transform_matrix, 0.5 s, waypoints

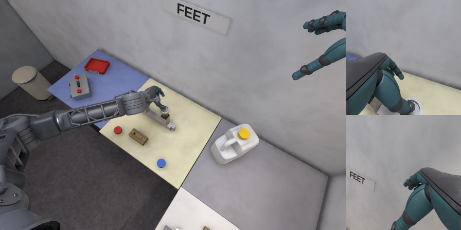R 618 -43 1415, 22 49 -84, 91 22 36, 96, tips 15 -12 123, 21 106 124, 4 106 125, -13 107 122. L 553 312 989, 31 -38 -87, -77 -64 1, 37, tips 15 -11 125, 15 -82 125, 6 -44 73, -10 -40 65. Camera 214 35 1675, 39 25 -89, 55 -84 0
right matrix: -0.365 0.906 0.215 0.618 0.842 0.223 0.491 -0.043 0.396 0.360 -0.844 1.415; gripper: 0.096; thumb: 0.015 -0.012 0.123; index: 0.021 0.106 0.124; middle: 0.004 0.106 0.125; ring: -0.013 0.107 0.122
left matrix: 0.563 -0.766 0.312 0.553 -0.663 -0.643 -0.382 0.312 0.493 0.008 -0.870 0.989; gripper: 0.037; thumb: 0.015 -0.011 0.125; index: 0.015 -0.082 0.125; middle: 0.006 -0.044 0.073; ring: -0.010 -0.040 0.065

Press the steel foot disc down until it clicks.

right matrix: -0.365 0.906 0.215 0.618 0.842 0.223 0.491 -0.043 0.397 0.360 -0.844 1.415
left matrix: 0.563 -0.765 0.313 0.551 -0.663 -0.644 -0.381 0.315 0.493 0.007 -0.870 0.966
